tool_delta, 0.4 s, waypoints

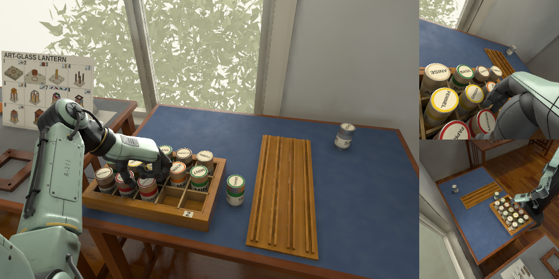R -184 514 502, 1 100 0, 92 -1 40, 52, tips 19 21 149, 31 91 150, 8 91 150, -14 49 76. Base. Camera 622, -2 61 79, 100 3 0

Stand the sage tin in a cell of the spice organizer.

R492540460501501500506t500497500i499503500m500504500r500500504
